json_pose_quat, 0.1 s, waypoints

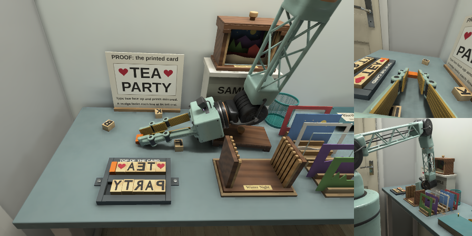R 677 -689 25, 94 1 -34, 1 -100 0, 33. Camera 618 -189 471, -6 -80 -60, -100 4 5
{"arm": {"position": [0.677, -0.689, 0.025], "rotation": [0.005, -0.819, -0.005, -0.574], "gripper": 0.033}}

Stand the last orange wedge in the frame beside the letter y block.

{"arm": {"position": [0.679, -0.685, 0.045], "rotation": [0.001, -0.820, -0.001, -0.573], "gripper": 0.001}}
